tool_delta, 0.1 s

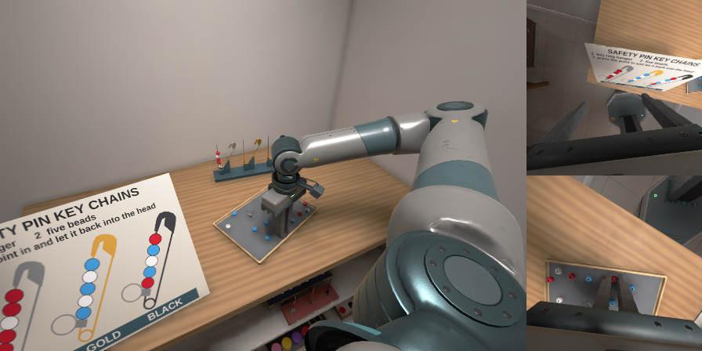R 56 563 478, 0 100 0, -69 0 -72, 14. L -404 230 151, 0 100 0, 67 0 74, 128. Base. Head -48 37. Camera 1402, 0 60 80, 100 0 0

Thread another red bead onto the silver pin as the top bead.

R498500472499499496497 L500500500500500500500 B500500500
